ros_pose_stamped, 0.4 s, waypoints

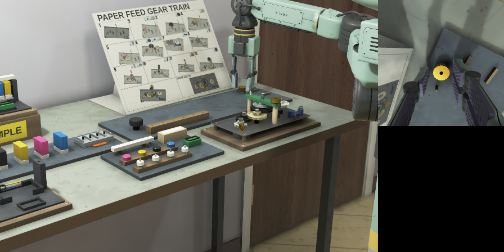R 825 -180 34, 0 1 -100, -91 -41 0, 36. Base. Camera -505 1156 570, 72 -61 -34, -64 -77 1
pose: {position: {x: 0.8255, y: -0.1804, z: 0.0338}, orientation: {x: -0.840, y: 0.543, z: 0.003, w: 0.002}}
gripper: {position: 0.0361}
base: {forward: 0.0000, left: 0.0000, turn_left: 0.000}

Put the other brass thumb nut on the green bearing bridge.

pose: {position: {x: 0.8253, y: -0.1812, z: 0.0327}, orientation: {x: -0.840, y: 0.543, z: 0.002, w: 0.002}}
gripper: {position: 0.0001}
